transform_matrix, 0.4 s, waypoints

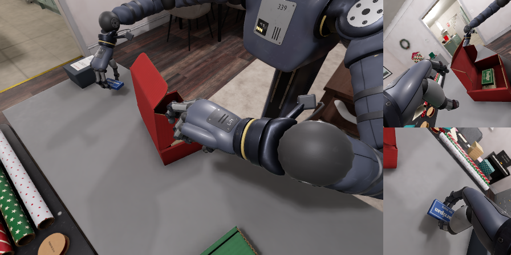R 629 -320 65, 0 0 -100, 84 54 0, 37, tips 15 20 124, 24 72 125, 6 72 125, -10 42 56, -22 41 51. L 547 207 226, 20 -49 -85, -33 78 -53, 75, tips 15 -1 124, 24 -92 126, 6 -91 125, -10 -40 66, -21 -39 60. Base. Camera 659 429 526, -30 -58 -75, -86 50 -5
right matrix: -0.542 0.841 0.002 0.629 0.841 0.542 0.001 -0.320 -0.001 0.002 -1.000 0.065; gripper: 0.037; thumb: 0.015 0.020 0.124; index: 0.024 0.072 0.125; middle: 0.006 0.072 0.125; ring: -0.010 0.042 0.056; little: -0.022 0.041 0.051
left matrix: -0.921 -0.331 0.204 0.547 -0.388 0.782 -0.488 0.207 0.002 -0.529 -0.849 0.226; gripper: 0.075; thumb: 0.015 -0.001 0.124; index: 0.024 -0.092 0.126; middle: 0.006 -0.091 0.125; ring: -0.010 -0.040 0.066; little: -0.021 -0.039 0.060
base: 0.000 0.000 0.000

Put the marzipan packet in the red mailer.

right matrix: -0.494 0.870 0.002 0.570 0.870 0.494 0.000 -0.291 -0.001 0.002 -1.000 0.117; gripper: 0.022; thumb: 0.016 0.037 0.120; index: 0.023 0.063 0.123; middle: 0.006 0.062 0.122; ring: -0.011 0.042 0.056; little: -0.021 0.041 0.051
left matrix: -0.921 -0.330 0.204 0.547 -0.389 0.782 -0.488 0.207 0.001 -0.529 -0.849 0.226; gripper: 0.076; thumb: 0.014 -0.001 0.125; index: 0.024 -0.092 0.125; middle: 0.006 -0.092 0.125; little: -0.021 -0.039 0.059
